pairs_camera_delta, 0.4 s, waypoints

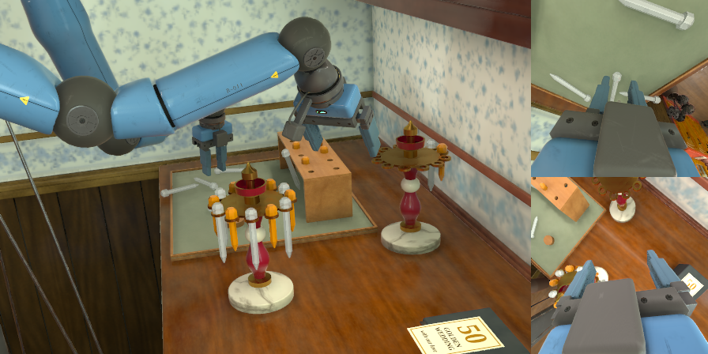R 132 -56 1049, 35 59 73, 86 11 -50, 94. L -135 -24 1648, 0 89 45, -79 28 -54, 36. Base. Camera 637, -8 -93 -36

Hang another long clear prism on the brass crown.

R: position x=+0 y=+0 z=+0 | L: position x=+2 y=+47 z=+27 rotation rx=-0.1 ry=+0.4 rz=+0.2 | base forward=+0 left=+0 turn_left=+0.0
